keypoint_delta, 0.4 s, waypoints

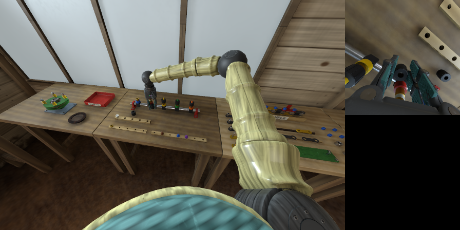R -155 586 726, -1 100 0, -99 -1 -16, 32. Head -22 43. Camera 666, 0 69 73, 100 0 0

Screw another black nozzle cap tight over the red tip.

R497428510495499504507499495
